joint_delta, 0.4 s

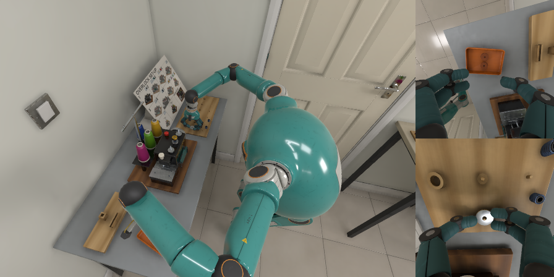R joints 92 66 -69 107 82 -83 -123, 499 -200 16, 0 -1 -100, -100 -8 0, 20, tips 0 -20 129, 12 17 130, -12 17 130. L joints 85 111 -55 112 -74 86 15, 422 433 170, 1 1 -100, 98 -21 0, 50, tips 0 34 131, 12 -33 132, -12 -33 132. Torso joints 369. Base. Camera 179 618 918, 17 -64 -75, -95 -30 4

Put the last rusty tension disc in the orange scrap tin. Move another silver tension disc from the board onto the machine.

R505503504503506494496484t500503499i500497499m500498500 L500500500500500500500499t500500500i500500500m500500499
